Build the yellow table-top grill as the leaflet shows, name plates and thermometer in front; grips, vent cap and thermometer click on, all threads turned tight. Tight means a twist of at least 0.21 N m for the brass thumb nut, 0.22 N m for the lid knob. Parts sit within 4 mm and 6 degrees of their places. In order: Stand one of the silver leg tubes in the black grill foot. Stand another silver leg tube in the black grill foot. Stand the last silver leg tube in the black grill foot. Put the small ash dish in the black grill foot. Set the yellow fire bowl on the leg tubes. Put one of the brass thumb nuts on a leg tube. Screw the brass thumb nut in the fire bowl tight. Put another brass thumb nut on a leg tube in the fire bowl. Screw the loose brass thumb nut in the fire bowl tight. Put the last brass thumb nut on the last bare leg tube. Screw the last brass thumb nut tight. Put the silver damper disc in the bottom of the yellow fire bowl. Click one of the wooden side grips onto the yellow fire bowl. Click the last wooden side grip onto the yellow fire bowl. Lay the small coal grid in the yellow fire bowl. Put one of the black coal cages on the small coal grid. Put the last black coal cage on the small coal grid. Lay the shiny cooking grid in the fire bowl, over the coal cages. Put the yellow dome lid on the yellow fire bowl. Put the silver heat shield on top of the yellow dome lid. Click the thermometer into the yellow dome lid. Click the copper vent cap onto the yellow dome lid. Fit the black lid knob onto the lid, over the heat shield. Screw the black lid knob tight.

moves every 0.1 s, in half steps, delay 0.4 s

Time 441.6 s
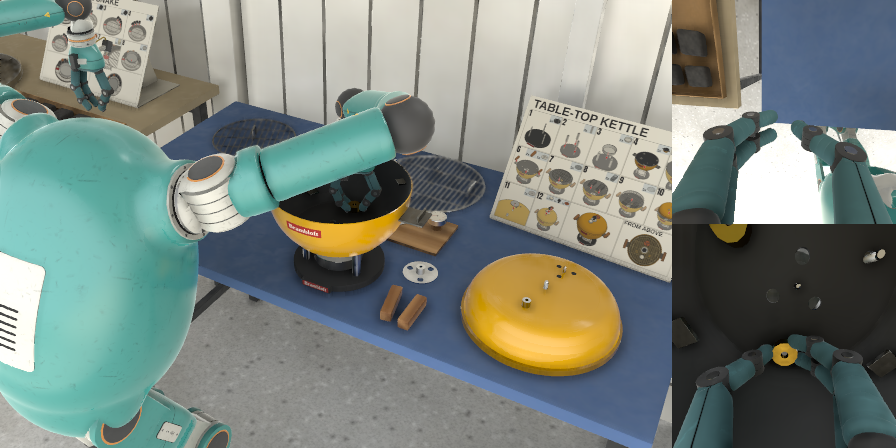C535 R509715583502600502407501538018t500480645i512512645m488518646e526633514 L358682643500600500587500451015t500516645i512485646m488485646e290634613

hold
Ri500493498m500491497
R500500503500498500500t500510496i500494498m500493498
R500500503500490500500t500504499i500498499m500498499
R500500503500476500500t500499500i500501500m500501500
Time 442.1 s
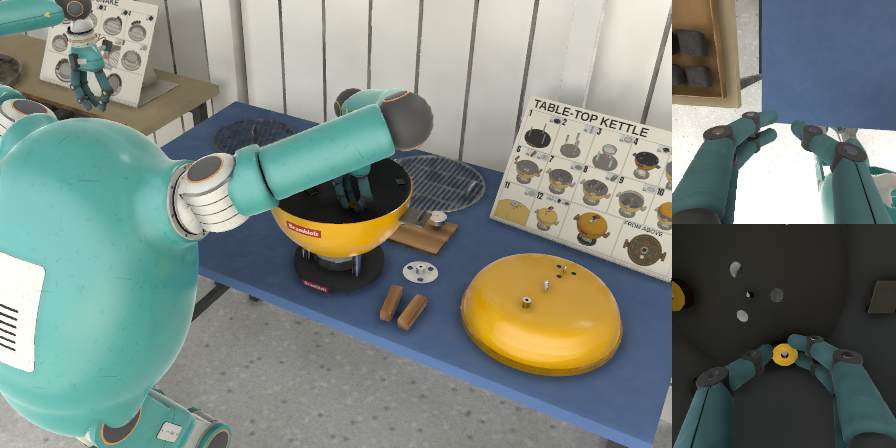C535 R508715583502600502444499583018t500481645i512512645m488519646e525631515 L358682643500600500587500451015t500516645i512485646m488485646e290634613

R500500503500440500500t500498500i500502500m500502500
R501500504499402498500t500497500i500503500m500503500
R501500504499384498500t500497500i500503500m500503500e501504502
R500500503499382498500m500502500
R498500501499382498500i500502499
R500502500499382498500i500501500e502504499
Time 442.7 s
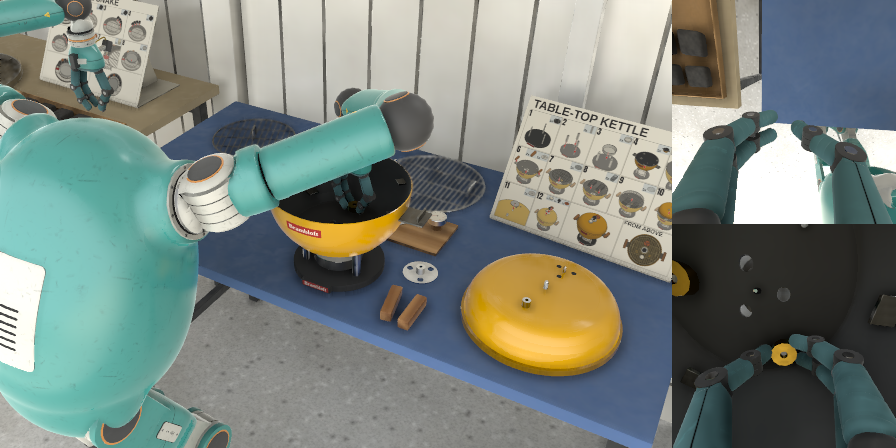C535 R508715584502600502433500574021t500479645i512514646m488520646e526632515 L358682643500600500587500451015t500516645i512485646m488485646e290634613

R500500500499382498500
R498500501499382498500
R500500500499382498500t500501500i500504500e502504499
R500500500499382498500
R498500501499382498500i500504500
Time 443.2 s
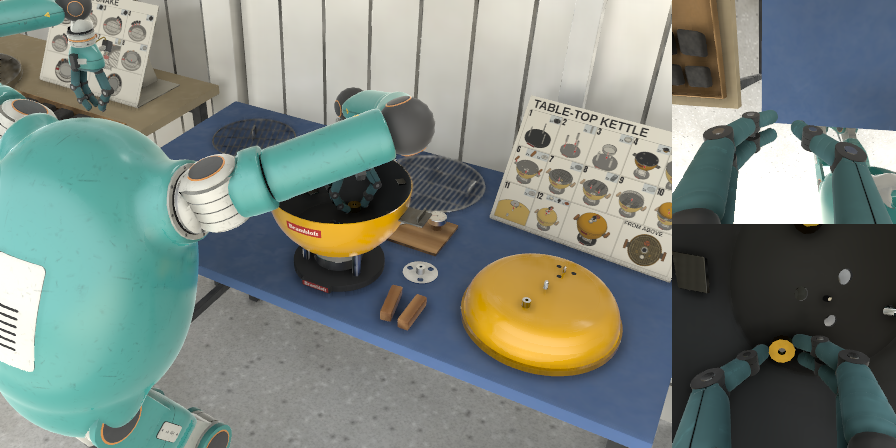C535 R508715584502600502406502466028t500475645i512518646m488523646e526633515 L358682643500600500587500451015t500516645i512485646m488485646e290634613

R497500500499382498500m500501500e500502503
R499500498499382498500t500499500i500502500
R497500500499382498500
R499502498499382498500e502506499
R500500500499382498500
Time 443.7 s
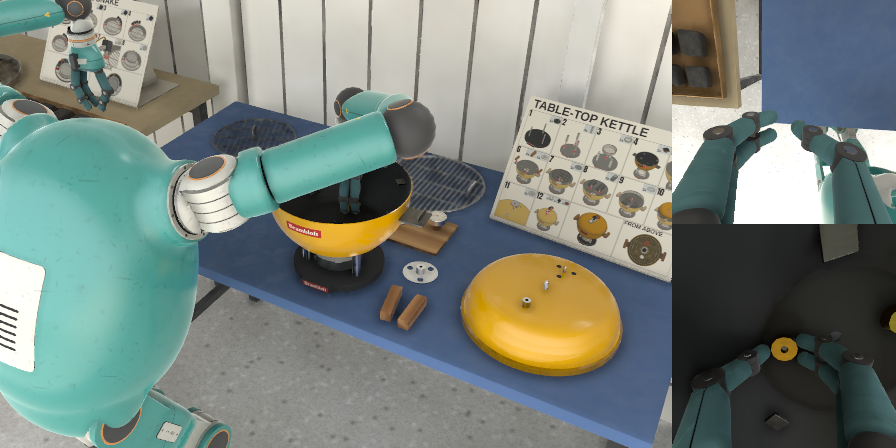C535 R508715584502600502490502401029t500476645i512522646m488523646e527635515 L358682643500600500587500451015t500516645i512485646m488485646e290634613

R500498500499382498500e502502496
R500500500499384498500
R500500500499384498500e502502496
R500502497499382498500
R500500497499382498500e502502493
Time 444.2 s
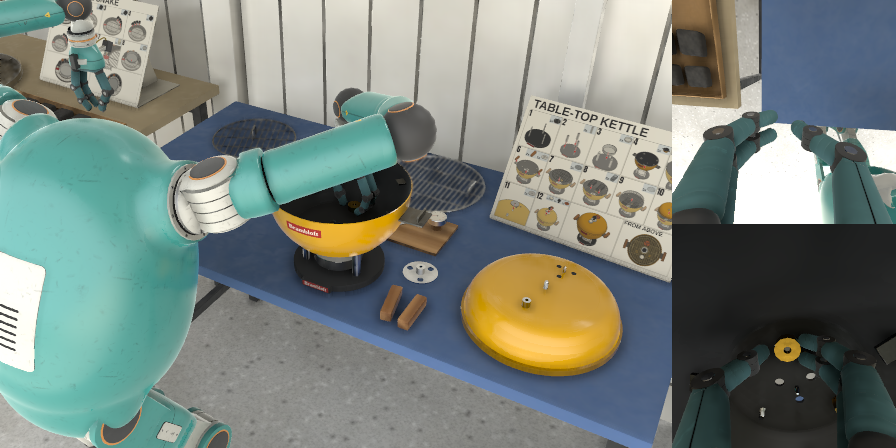C535 R508715584502600502585499447032t500475645i512524646m488524646e527636514 L358682643500600499587500451015t500516645i512485646m488485646e291634613

R502500499499382498500
R500500500499382498500
R502500499499382498500e500502500
R502500499499382498500
R501500502499392498500
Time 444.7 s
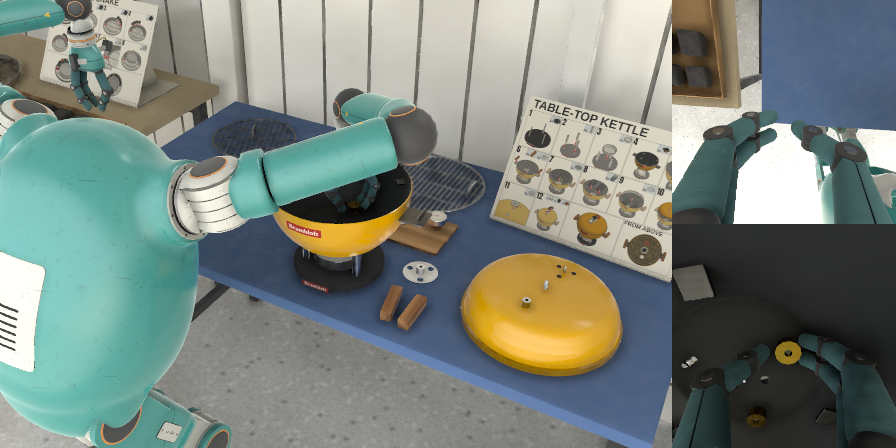C535 R508715584502600502590497543032t500475645i512524646m488524646e527637514 L358682643500600500587500451015t500516645i512485646m488485646e290634613

R500502500499432498500
hold
hold
R500500500500500500500
hold
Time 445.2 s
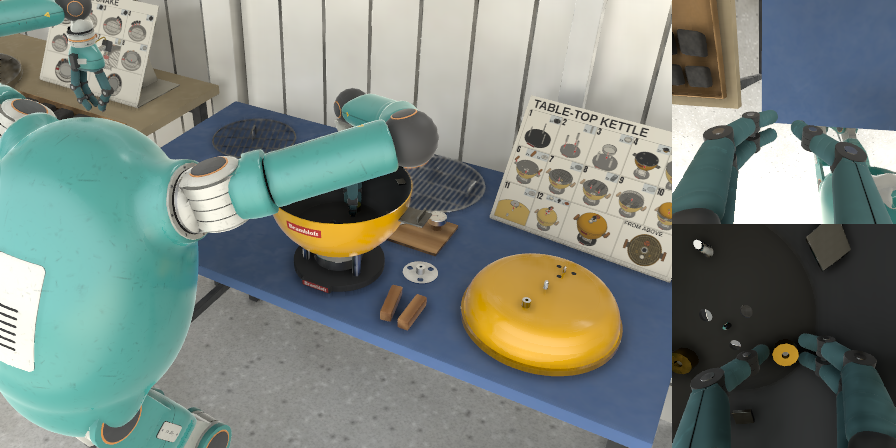C535 R508715584502600503493498600032t500475645i512524646m488524646e528639513 L358682643500600500587500451015t500516645i512485646m488485646e290634613

Rt500503500i500497500m500496500
R500500500500502500500t500504500i500496500
R500500500500504500500t500504500m500496500
R500500500500506500500t500504500i500496500m500496500
R500500500500510500500t500504500i500496500m500496500
R500500500500520500500t500499500m500501500e499492498
R500500500500532500500i500496501
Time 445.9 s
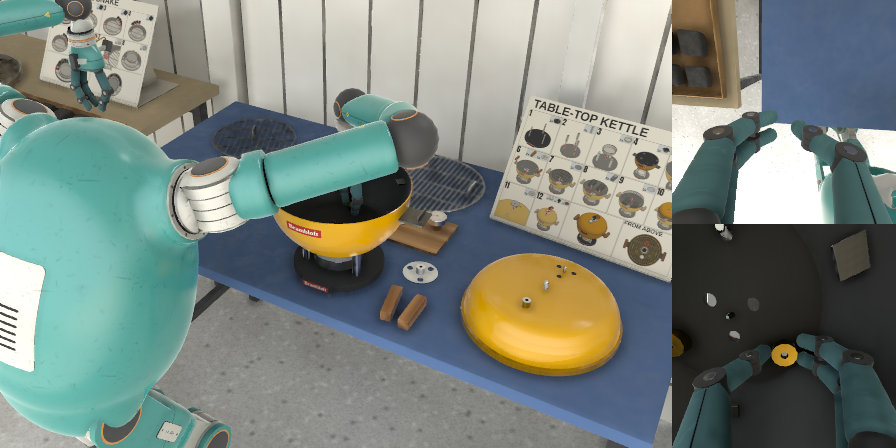C535 R508715584502600503483498599026t500478645i512521646m488521646e528639513 L358682643500600500587500451015t500516645i512485646m488485646e290634613

R500500500500556503500i500496501
R500500500500580503500i500496500m500499500
R500500500501592502500i500494500m500499500
R500500500500594500500t500505499i500496499m500495499e498494501
R502500499500594500500t500515495i500489495m500488496
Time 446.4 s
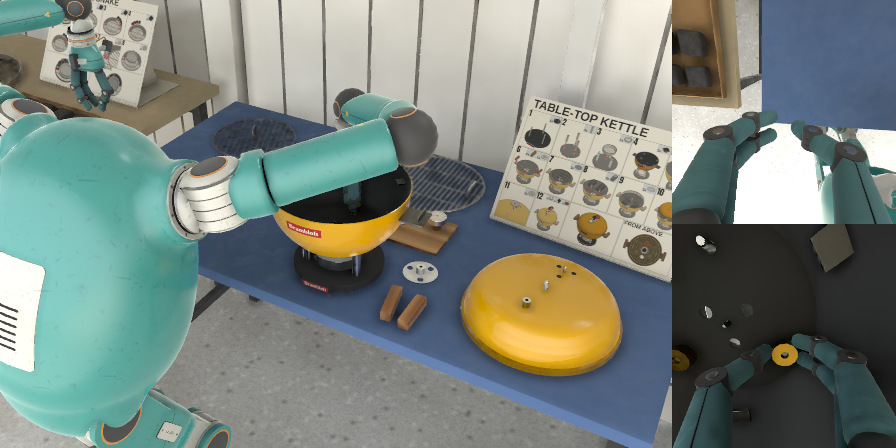C535 R508715584502600503504497600023t500478645i512516647m488521647e528638513 L358682643500600500587500451015t500516645i512485646m488485646e290634613

R502500496501594502500t500523490i500483491m500480493
R502500496501592502500t500522489i500481490m500479491e499496498
R500500494498594501500t500522490i500481491m500477491
R499500493498594501500t500521490
R499500493501594502500e499492496
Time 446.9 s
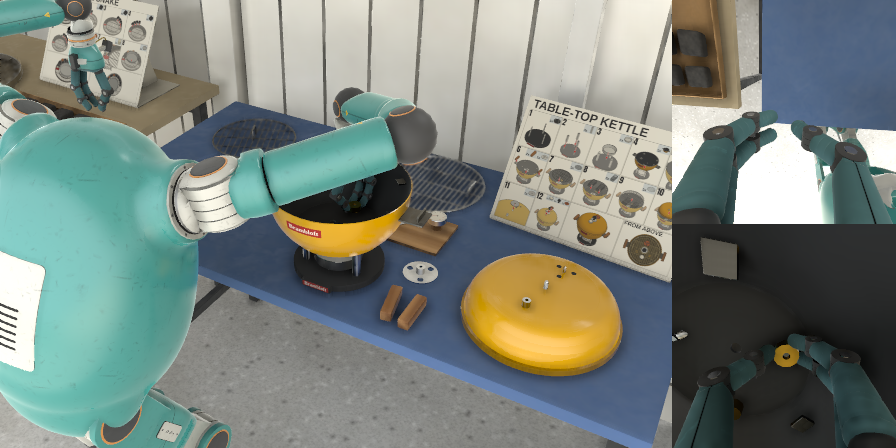C535 R508715585502600503579497562016t500483644i512512646m488521647e528638514 L358682643500600499587499451015t500516645i512485646m488485646e290634613

R498500491501594502500
R495500491500590503500
R494500490498576504500
R492500491500564503500
R491500489498556501500e497492503
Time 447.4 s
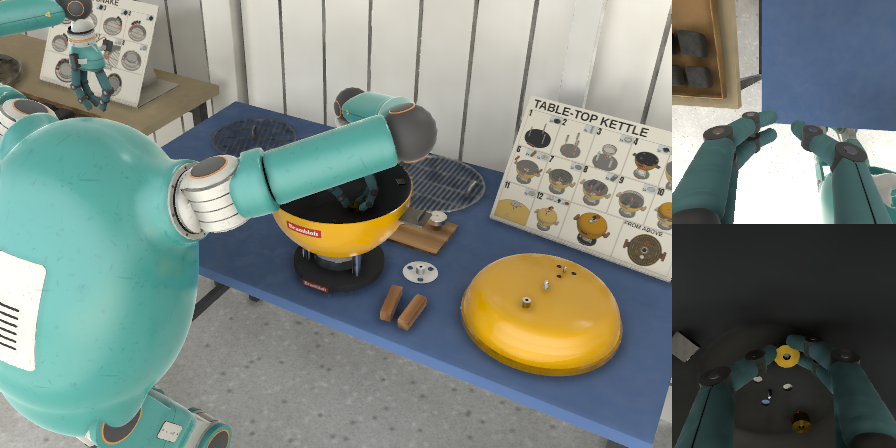C535 R509715585502600503598499479014t500484644i512511646m488520646e527637515 L358682643500600500587500451015t500516645i512485646m488485646e290634613

R489498491498554501500
R488500492500554503500
R488500492500554503500
R488498492500554503500
R486500493500554503500
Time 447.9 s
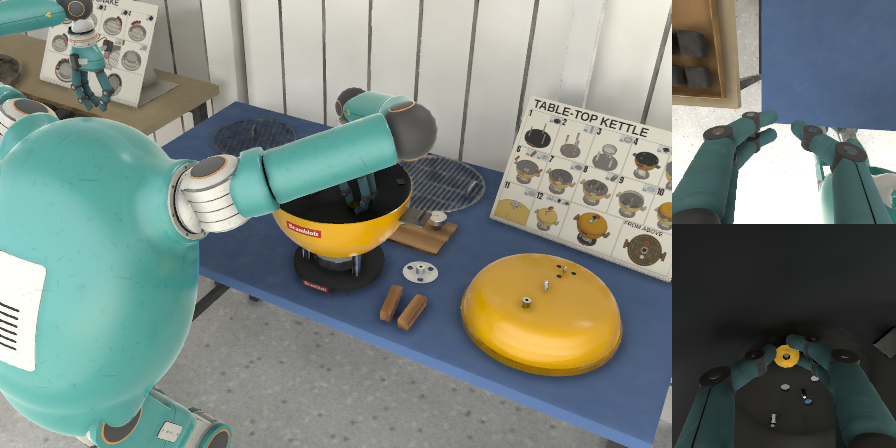C535 R509715585503600503564500423014t500484644i512511646m488520646e527636515 L358682643500600499587500451015t500516645i512485646m488485646e291634613

R485500495500554503500
R485500495500554503500e497492503
R485500497500554503500
R485498497500554503500t500523489i500484493
R484498500503554503500
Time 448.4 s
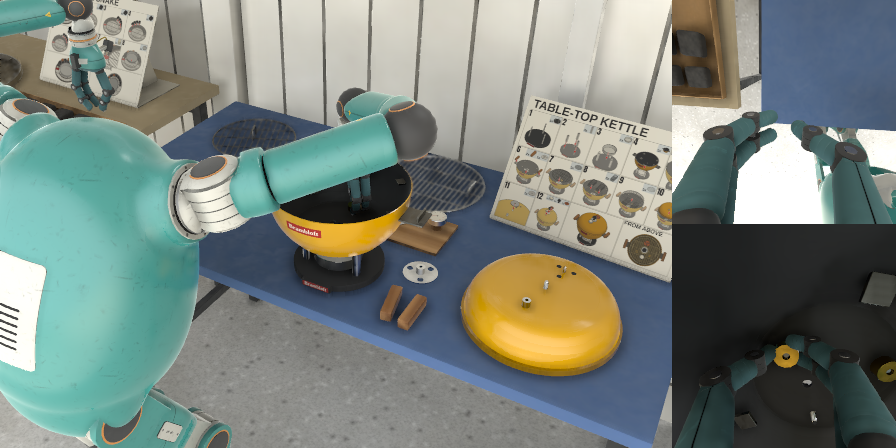C535 R510715585503600503522502403014t500484644i512510646m488520646e527636514 L359682643500600500587500451015t500516645i512485646m488485646e291634613

R484498500503554503500
R484498500501554502500
R484500503501554502500
R485500505503552503500e497492505
R485498505503552503500
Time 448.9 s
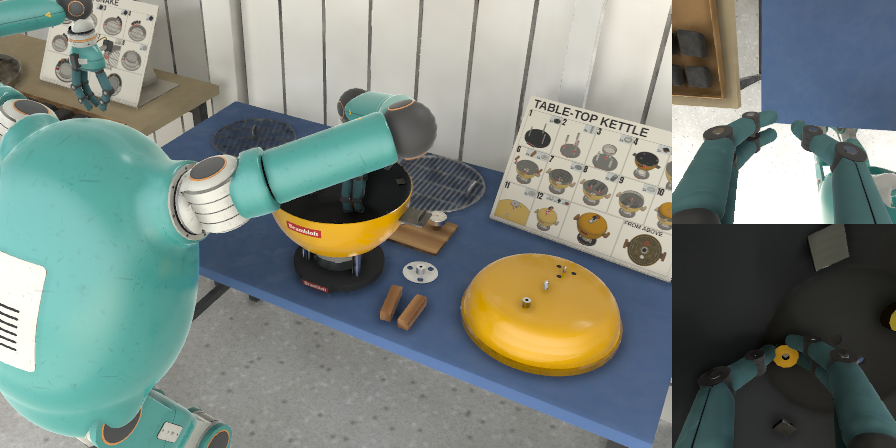C535 R510715584503600502465503406014t500483644i512510646m488519646e527635514 L359682643500600500587500451015t500516645i512485646m488485646e291634613

R487498506501554502500
R487500506501554502500
R488498508503554503500
R488498508503554503500
R489498509503554503500
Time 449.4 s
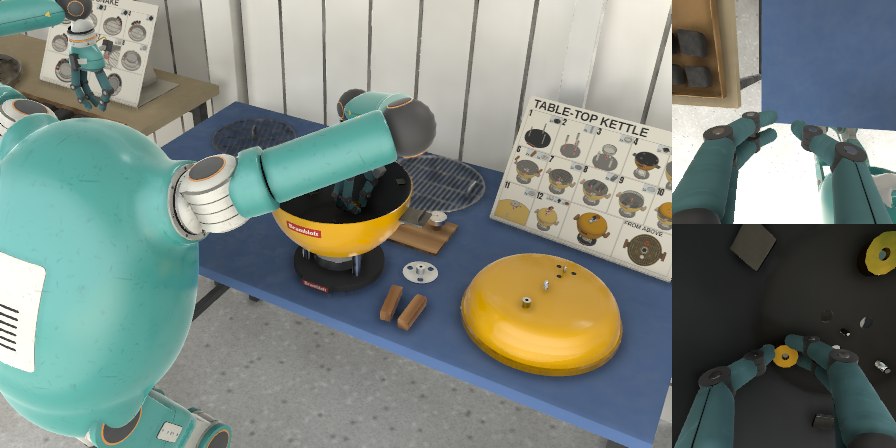C535 R510716583502600502423503436014t500483644i512509646m488519646e526634514 L358682643500600500587500451015t500516645i512485646m488485646e290634613

R489498509503554500500
R492498509503554500500e497494508
R492498509503554500500e495490510
R493498511504554502500
R495498510504554502500
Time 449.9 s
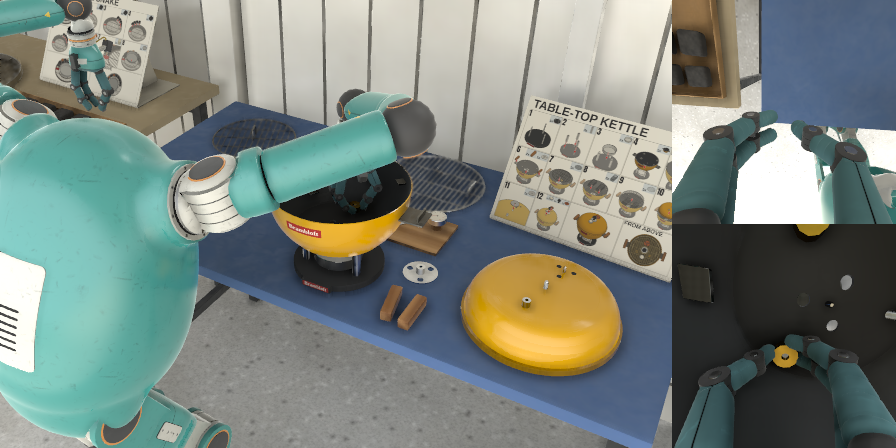C535 R509716583502600501401502483014t500483644i512509646m488519646e526634514 L358682643500600500587500451015t500516645i512485646m488485646e290634613

R495498510501554502500
R498498510501554502500
R498498510503554500500
R499498508503554500500
R499500508503554500500t500524488i500486494e497490503
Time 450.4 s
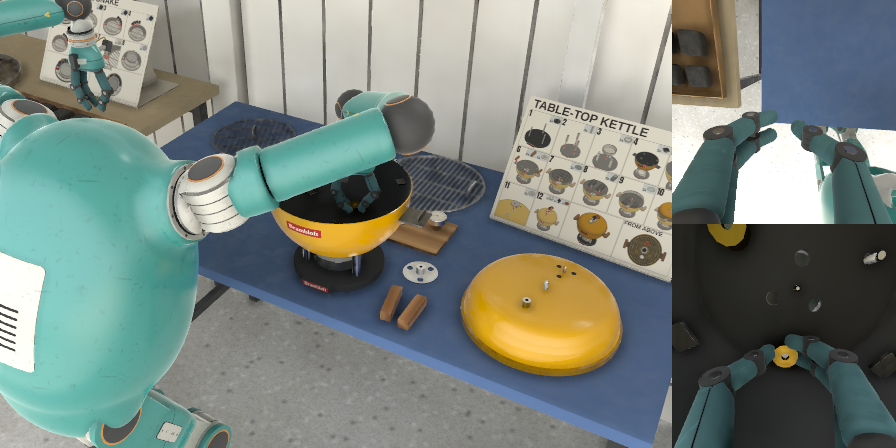C535 R509716583502600502406501535014t500483644i512509646m488519646e526632514 L358682643500600500587500451015t500516645i512485646m488485646e290634613

R501500507503550500500
R501498507503530500500
hold
R502500506502502499500
hold
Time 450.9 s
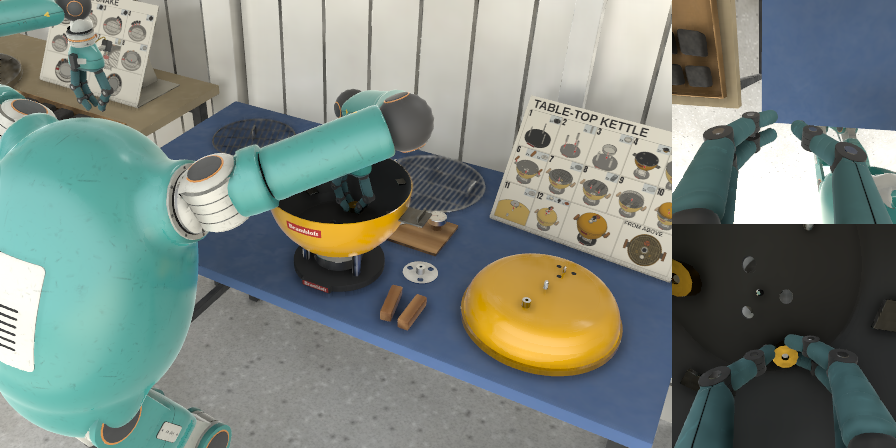C535 R508716583502600502435500576014t500483644i512509646m488519646e526632515 L358682643500600500587500451015t500516645i512485646m488485646e290634613

hold
hold
R501500502500500500500
hold
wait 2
R500500500500500500500
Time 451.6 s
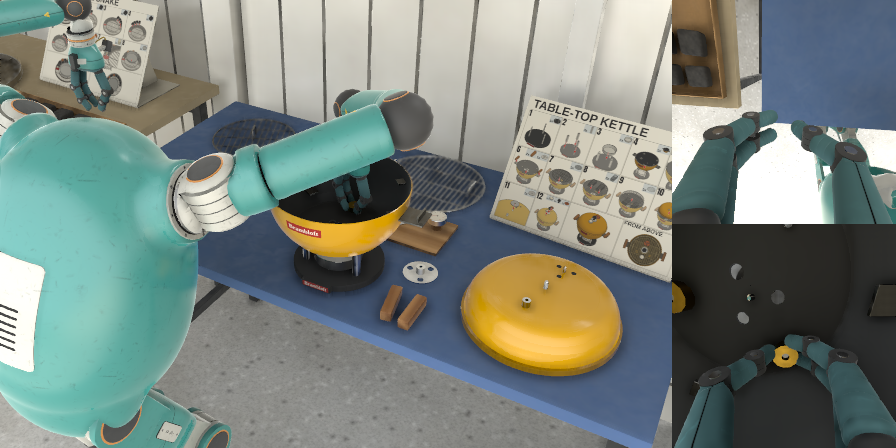C535 R508716583502600502443500582014t500483644i512509646m488519646e526631515 L358682643500600500587500451015t500516645i512485646m488485646e290634613

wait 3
R501500504500490500500t500521489i500489494m500480492
R504500507502474499500t500510496i500495498m500491497
R504498507502440499500t500499500i500501500m500501500
R504498507502406499500t500499500i500501500m500502500
R502500509499390498500t500498500i500503500m500503500e501502502
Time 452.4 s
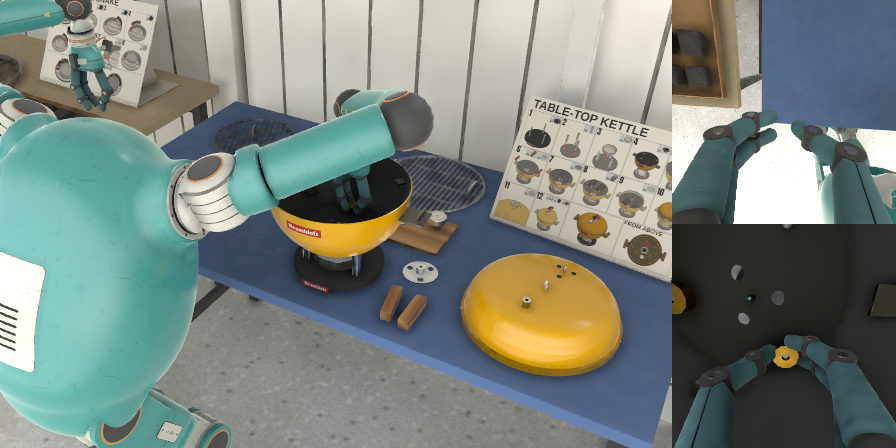C535 R508716583502600502443500582013t500483644i512508646m488519646e526631515 L358682643500600500587500451015t500516645i512485646m488485646e290634613

R502500509499386498500t500498500i500504500m500504500e500500506
R499498508502386499500t500496500i500513500m500505500e500502503
R498500507502386499500t500495500i500515500m500502500
R500500503499386498500t500495500i500513500
R500500500499388498500i500504500
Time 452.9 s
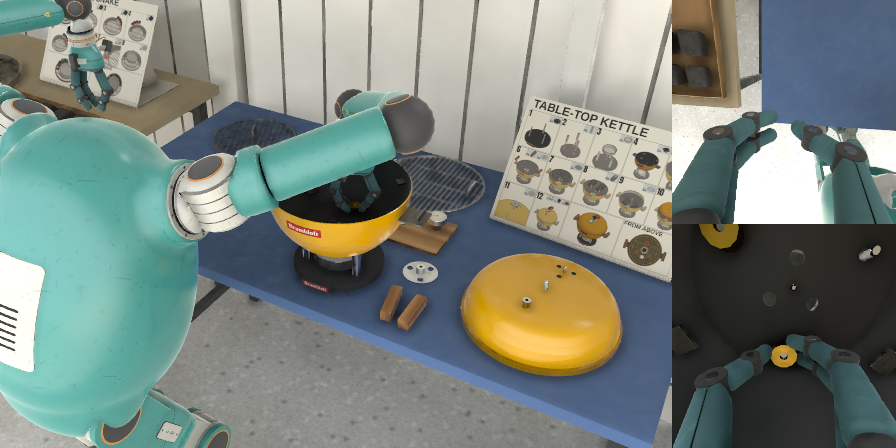C535 R508716583502600502406501533020t500479645i512511646m488521646e526633515 L358682643500600500587500451015t500516645i512485646m488485646e290634613

R498500501499388498500t500501500e500502503
R497500500499388498500t500503500i500498500
R497500500499388498500
R500500500499396498500
R500500500499434498500e500498500
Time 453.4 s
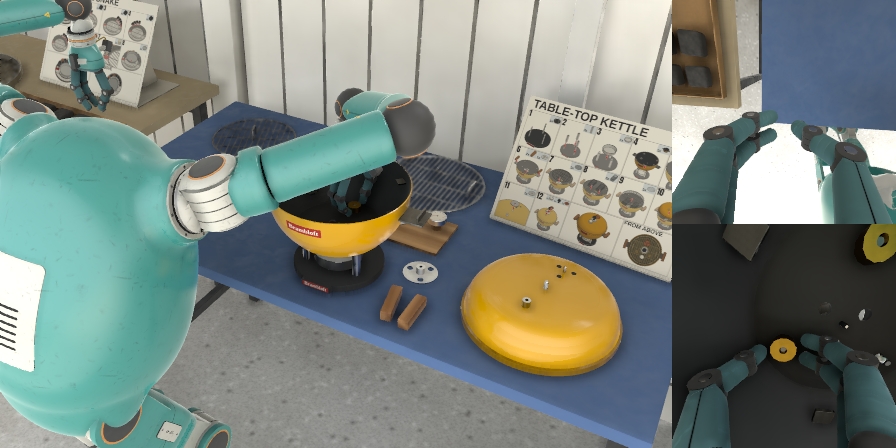C535 R508715584501600502433503426036t500472645i512526646m488524647e527634515 L358682643500600500587500451015t500516645i512485646m488485646e290634613

R500500500500476500500
hold
hold
R500500500502504499500t500503500i500497500m500496500
R500500500502506499500t500504500i500496500m500495500
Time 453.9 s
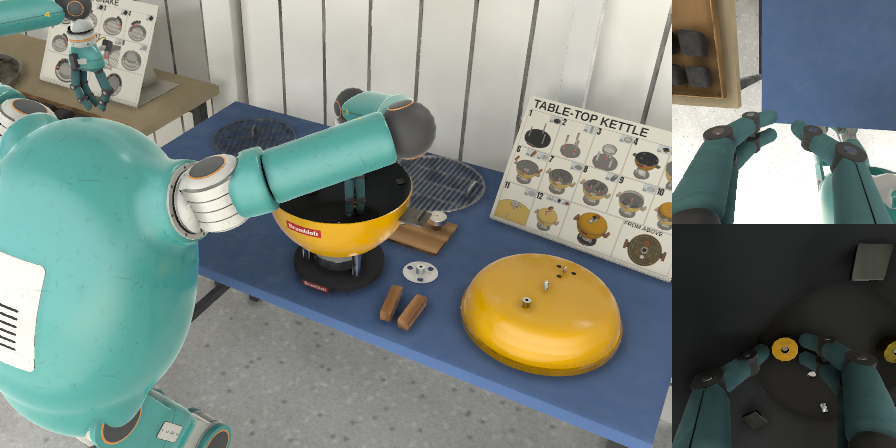C535 R508715584502600502509502400032t500475645i512525646m488524647e527635515 L358682643500600500587500451015t500516645i512485646m488485646e290634613

R500500500500506500500t500504500m500495500
R501500502500510500500t500504500i500496500m500495500
R500500500500520500500t500504500i500496500m500495500
R500500500500528500500t500499500i500501500m500495500
R500500500501540502500m500495500
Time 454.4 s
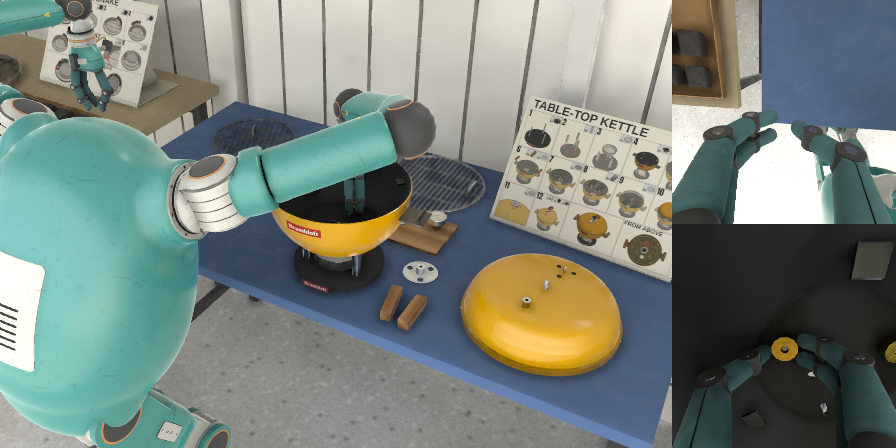C535 R508716584502600503507502400026t500478645i512522646m488521647e527635515 L358682643500600500587500451015t500516645i512485646m488485646e290633613

R500500500501550502500m500495500
R500500500500554500500t500504499i500497500m500497499
R501500502500554500500t500511497i500492498m500493497e497490503
R503500500501554502500t500513496i500490498m500491496
R503500497501554502500t500513495i500492497m500491496
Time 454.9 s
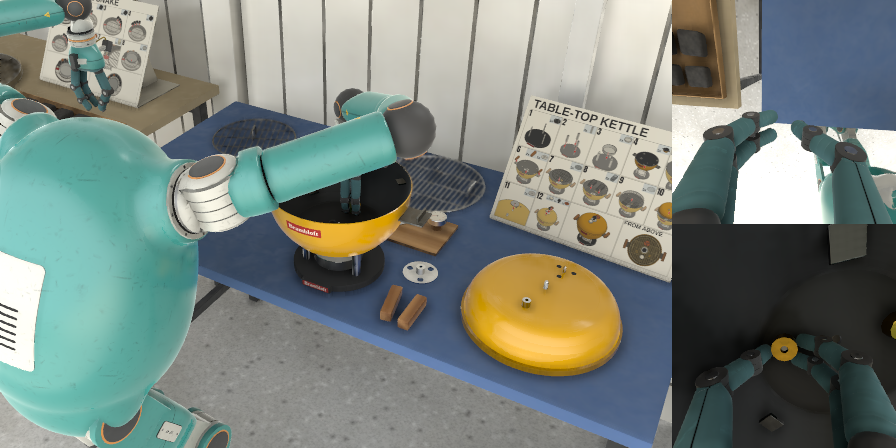C535 R508716584502600503480503402023t500478645i512522646m488515647e527635515 L358682643500600500587500451015t500516645i512485646m488485646e290633613

R502500496498554501500t500514494i500490496m500490496
R502500496498554501500t500517493i500488496m500489496
R500500494500554500500t500520491i500486495m500488495
R502500493500554500500t500522490i500484494m500487494
R502500493498554501500t500524488i500483493m500486493
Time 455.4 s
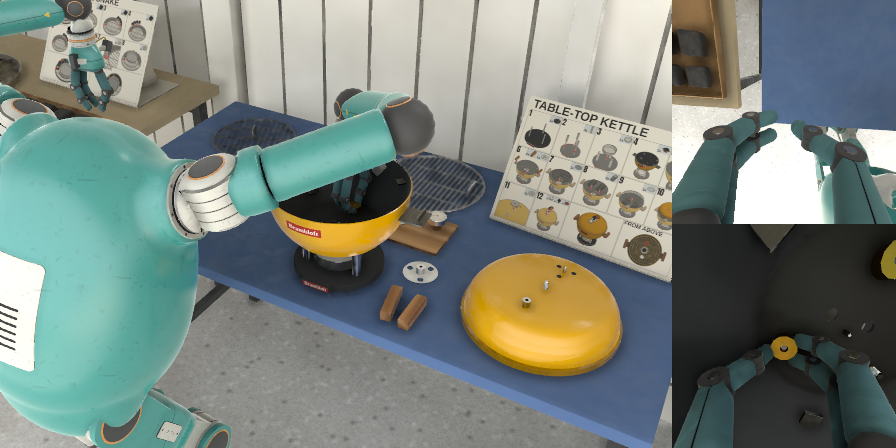C535 R508716585502600503434503425017t500481645i512518646m488512646e526634515 L358682643500600500587499451015t500516645i512485646m488485646e290634613

R501500492498554501500
R498498491498554501500e497492500
R498498491498554501500i500482493m500487494e497488497
R497498490500554503500
R497500490501554502500
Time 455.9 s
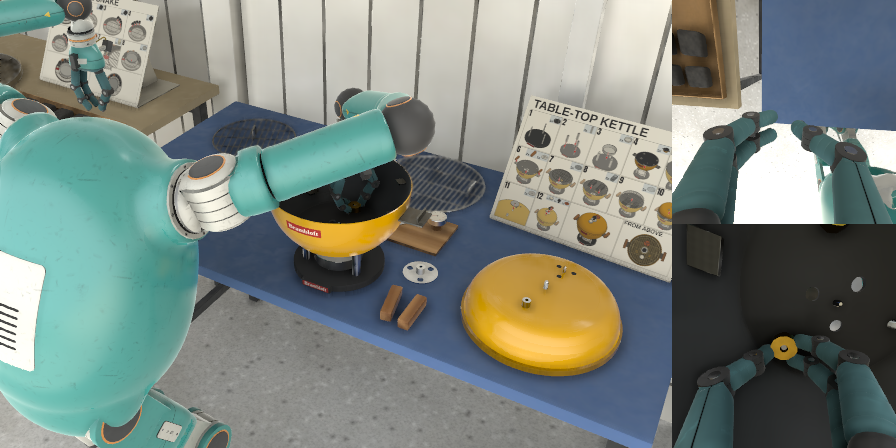C535 R509716585502600503408503462015t500482645i512518646m488510645e526634515 L358682643500600500587500451015t500516645i512485646m488485646e290634613

R495500491498556501500
R494498490498556501500
R494498490498554501500
R492498491500554503500
R491498489500554503500
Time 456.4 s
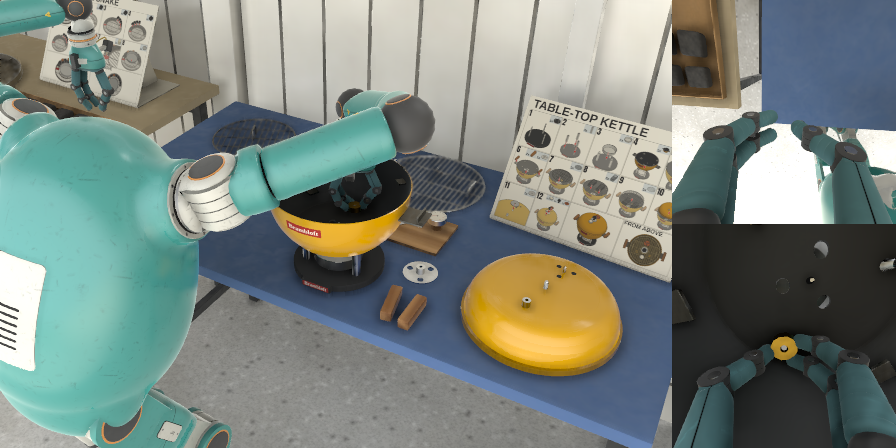C535 R509716585502600504401501517015t500482645i512518646m488510645e526633515 L358682643500600500587500451015t500516645i512485646m488485646e290633613

R489498491500554503500e497492500
R489500491498554501500e497490500
R488498492498550501500e498496501
R488498492498532504500e498498501
hold
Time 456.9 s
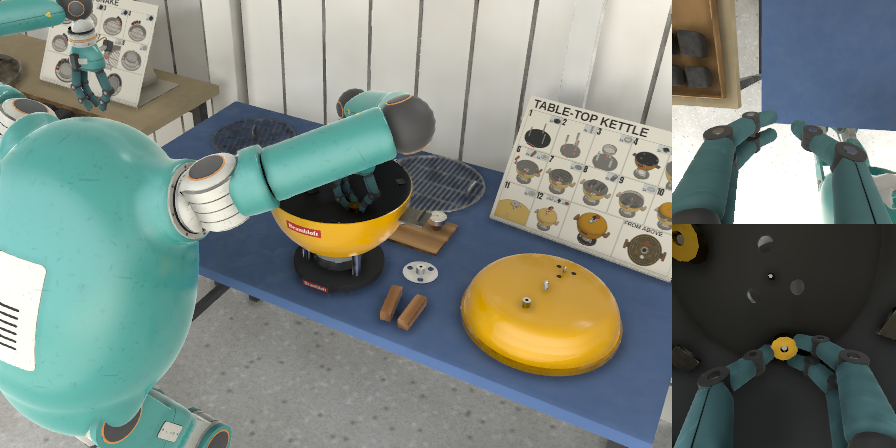C535 R510716585502600503423500563015t500482644i512518646m488510645e526633515 L358682643500600499587500451015t500516645i512485646m488485646e290634613

R497498500502498499500
R497498500500496497500
Ri500481492m500488495
hold
R496498498
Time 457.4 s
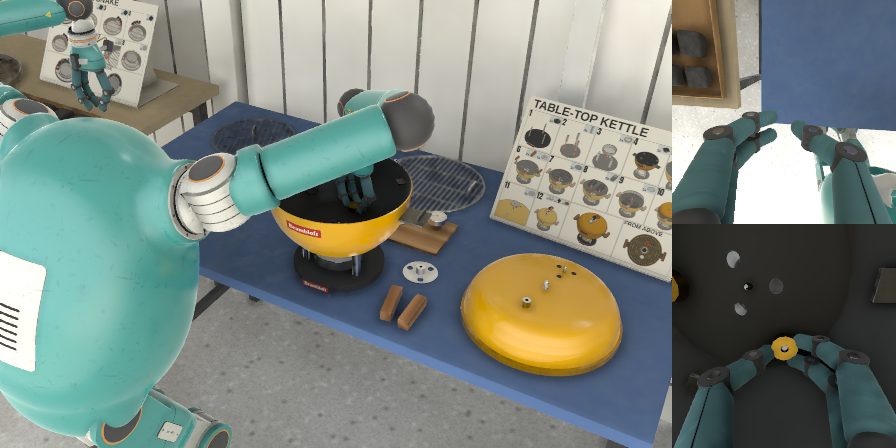C535 R510716585502600503444499583015t500482644i512518646m488510645e526631515 L359682643500600500587500451015t500516645i512485646m488485646e290634613

Rt500518492i500485494m500492496
Rt500506498i500495499m500497499
R496496498t500499500i500501500m500501500
Rt500498500i500502500m500502500
R496496498t500497500i500503500m500503500
R496482498t500497500i500504500m500504500
R499470498t500491500i500508500m500516500
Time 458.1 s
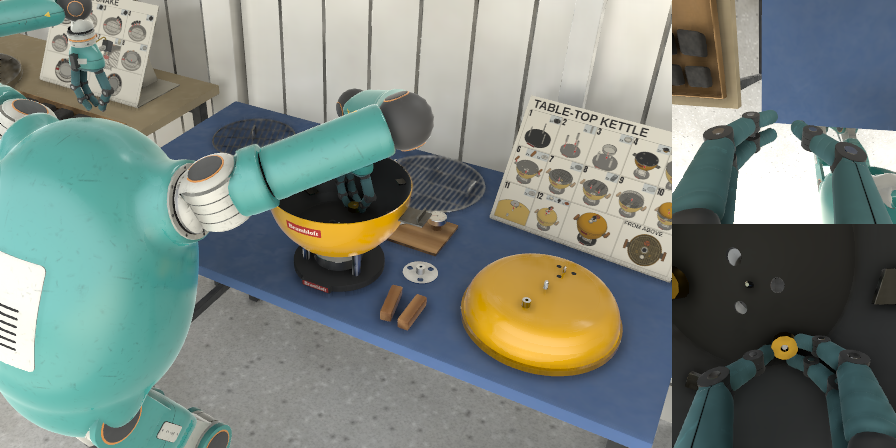C535 R510716585503600503442499582016t500481645i512519646m488510645e526631515 L358682643500600500587500451015t500516645i512485646m488485646e290634613

R499468498i500505500m500517500
R500474500t500496500i500503500m500511500
R500484500m500504501
hold
hold
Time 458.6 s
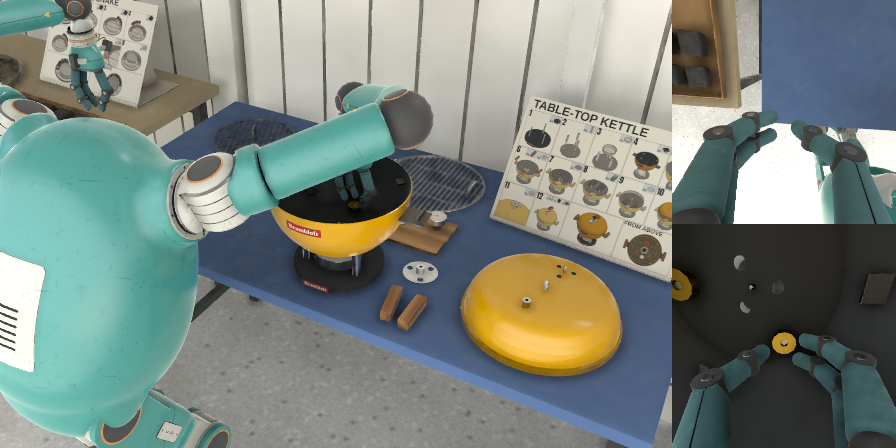C535 R510711584503600503443499582033t500473645i512526646m488521646e525630514 L358682643500600500587500451015t500516645i512485646m488485646e290634613

Ri500501500
R500496500t500495500i500505500m500505500
R501474502500498500500t500493500i500507500m500507500
R502446506500494500500m500506500
R504416517500476503500
R508398530498454501500
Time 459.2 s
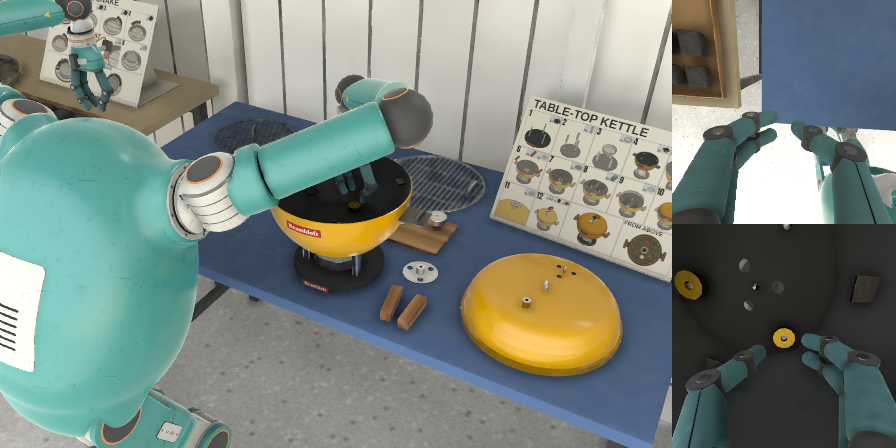C535 R510708584503600503443499582039t500471645i512527646m488528647e525629513 L358682643500600500587500451015t500516645i512485646m488485646e290634613

R512412551498428501500
R515440566498406501500e483486560
R518472574498394501500e483500572
R518490577500390500500e481508577
R518502574499390498500
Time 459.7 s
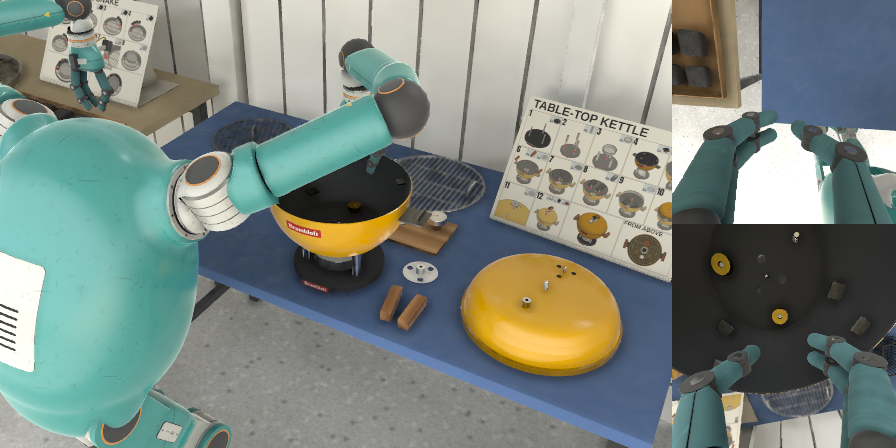C535 R511688589502600503424499565052t500465645i512534646m488534647e523625513 L358682643500600500587500451015t500516645i512485646m488485646e290634613

R517502575500390497500
R517512575500390500500
R517528572500396500500
R515566555502420499500
R510600533503448497500
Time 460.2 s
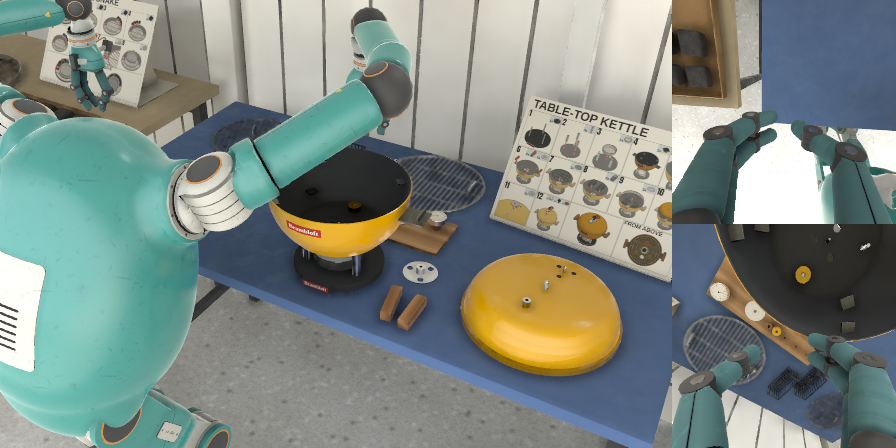C535 R516683609499600501404499471053t500465645i512534646m488534647e519626532 L358682643500600500587500451015t500516645i512485646m488485646e290634613

R507618515503474497500
R501620504
R497616497e508546506
R498606494
R498580491
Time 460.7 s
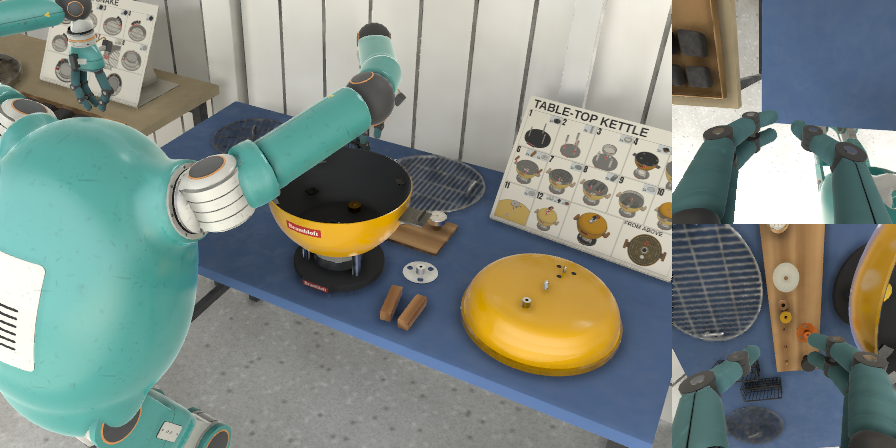C535 R520700624499600500448499414053t500464645i512534646m488534647e513638549 L358682643500600500587500451015t500516645i512485646m488485646e290634613

R498554488
R499526493
hold
R500500500
hold
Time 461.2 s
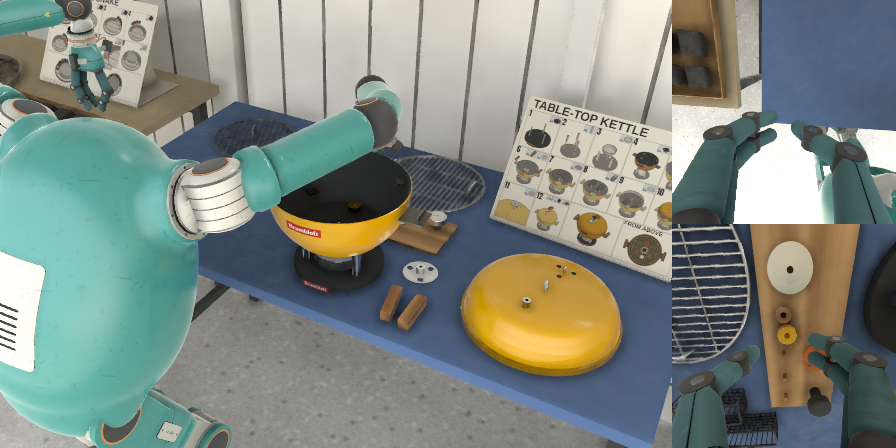C535 R519726623500600500449500414053t500464645i512534646m488534647e515650550 L358682643500600500587500451015t500516645i512485646m488485646e290634613

R500502500t500504500i500496500m500496500
R500518500m500495500
R497534500t500504500i500496500m500495500
R497540500t500504500i500495500m500495500
R498534501t500504500m500495500
R500520500t500504500i500496500m500495500
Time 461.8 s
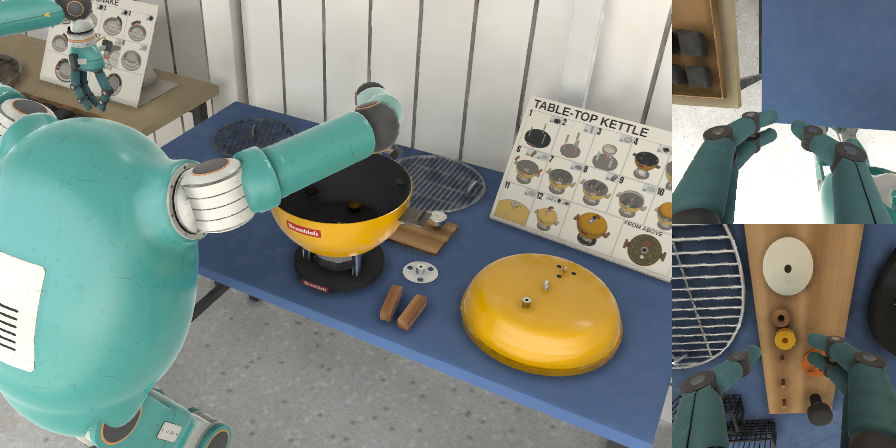C535 R519729622500600501449500414051t500465645i512533646m488534647e516652550 L358682643500600500587500451015t500516645i512485646m488485646e290634613

Rt500504500i500496500m500495500
Rt500504500i500496500m500495500
Rt500504500i500496500m500495500
Rt500504500i500496500m500495500
Rt500504500i500496500m500495500
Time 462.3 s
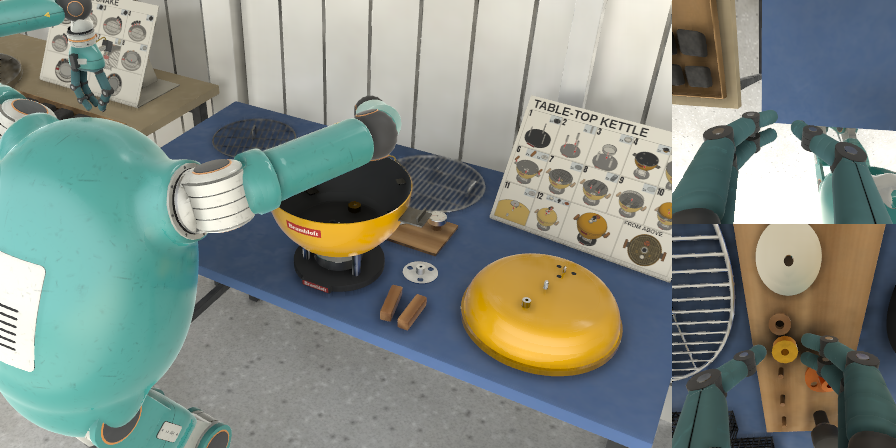C535 R519738622500600500449500414038t500472645i512527646m488526647e515656551 L358682643500600500587500451015t500516645i512485646m488485646e290634613

Rt500504500i500496500m500495500
Rt500504501i500496501m500495500
Rt500499500i500496500m500500499
Ri500495500m500500499
Rt500504499i500498499m500496499
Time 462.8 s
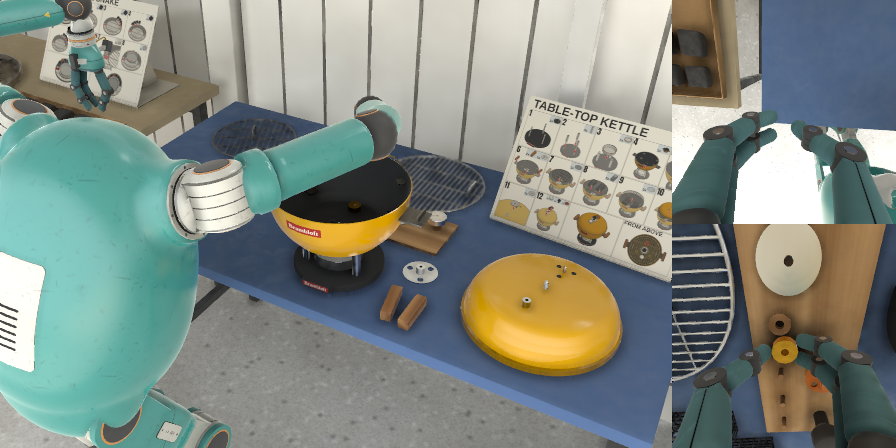C535 R519738622500600500449500414024t500478645i512520646m488519647e515656551 L358682643500600500587500451015t500516645i512485646m488485646e290634613

Rt500510497i500496498m500493498
Rm500493498
Rt500510497i500495498m500492498
Rt500510497i500494498
hold
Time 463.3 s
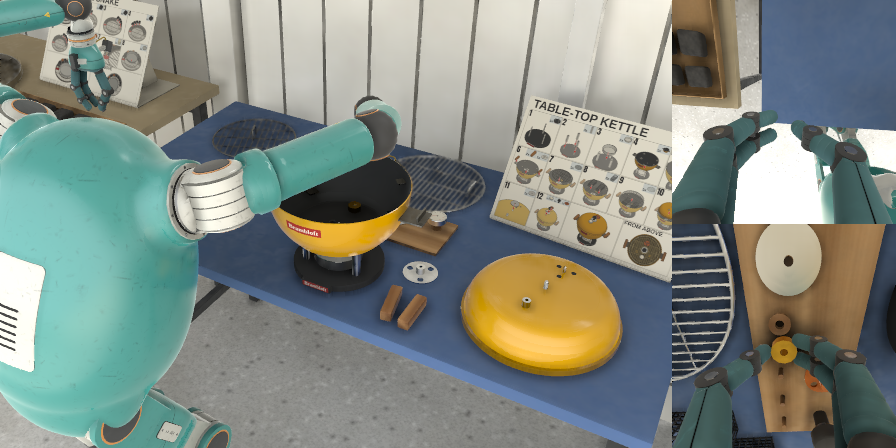C535 R519738622500600500449500414022t500478645i512517647m488517647e515656551 L358682643500600500587500451015t500516645i512485646m488485646e290634613

R500496500m500491497
R501482502
R501460504
R502434509
R503414510i500493498m500490497
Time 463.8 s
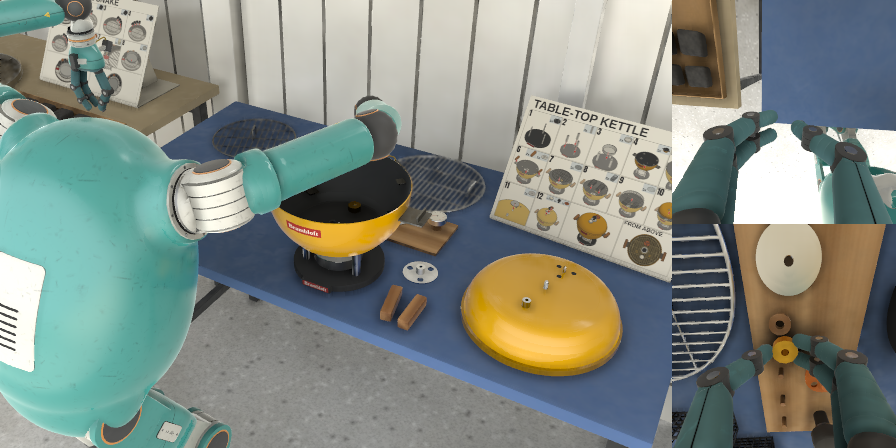C535 R519738622500600500449500414020t500480645i512517646m488517647e515656551 L358682643500600500587500451015t500516645i512485646m488485646e290634613

R502398506t500511496m500489496
R500386503t500513496i500491497m500488496
R499382498497498500500
R498384494497492500500e487442498
R489388483500474500500t500513495
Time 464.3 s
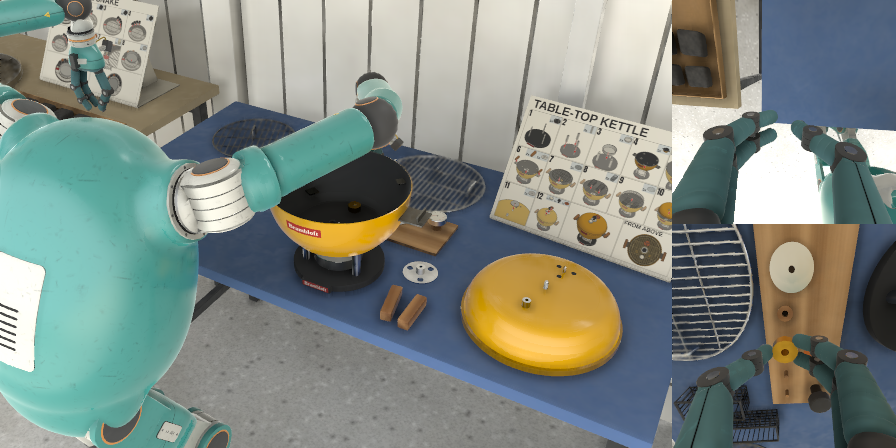C535 R519724624500600501449501414020t500480645i512517646m488517647e515650550 L358682643500600500587500451015t500516645i512485646m488485646e290634613

R481396469500450500500
R473424450498424501500
R464450439500406503500
R461476433500398503500
R461492433498396501500e524494442
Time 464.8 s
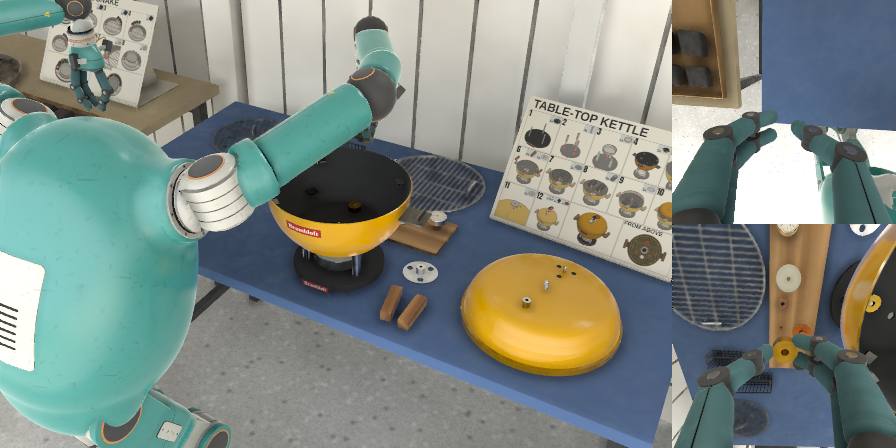C535 R517690621500600500462500407020t500480645i512517646m488517647e514635548 L358682643500600500587500451015t500516645i512485646m488485646e290633613

R461506433498396501500e521496445
R460514434498396501500
R460526434500398503500
R461538433498398501500
R461546433498396501500
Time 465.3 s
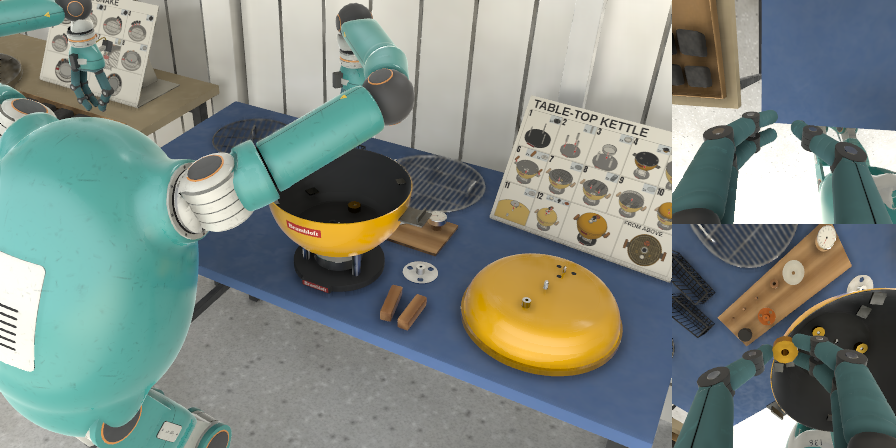C535 R508681604500600500550500413020t500480645i512517646m488517647e520629533 L358682643500600499587499451015t500516645i512485646m488485646e290633613

R460550434498396501500e515518459
R461552433498396501500m500487495e512514458
R461552433498398501500e510512460
R462550437498404501500
R468546444498412501500
